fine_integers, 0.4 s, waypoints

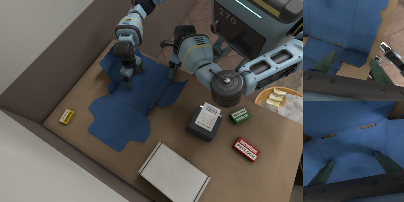R 508 -189 16, -6 16 -99, -93 -38 0, 110. L 337 -84 58, 24 10 -97, -89 -37 -26, 90. Base. Camera 694 264 818, -20 -34 -92, -81 59 -5
50849,-18914,1635,-25220,16925,2144,11000,33658,-8379,5803,-24232,16166,-2077,8984,0,0,0

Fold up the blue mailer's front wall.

50851,-18909,-169,-25209,16901,2100,11000,33700,-8351,5549,-24226,16218,-2104,8984,-7,0,1
